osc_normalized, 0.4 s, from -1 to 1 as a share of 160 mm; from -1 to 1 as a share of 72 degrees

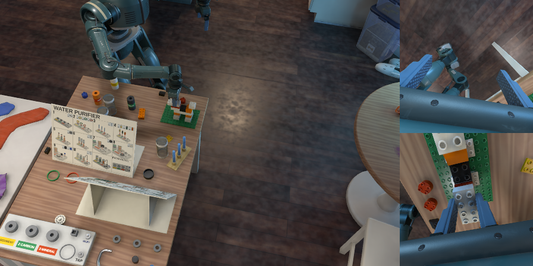R 540 -196 116, 1 -1 -100, 43 -90 1, 31. L 347 277 242, 0 0 -100, 83 -56 0, 110. Base. Camera 1355 -1140 1567, -33 48 -81, 79 61 4

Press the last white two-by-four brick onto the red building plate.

[0.009, 0.002, 0.010, 0.001, 0.007, -0.007, 0.99, 0.000, 0.000, 0.000, 0.000, 0.000, 0.000, -1.00, 0.000, 0.000, 0.000]
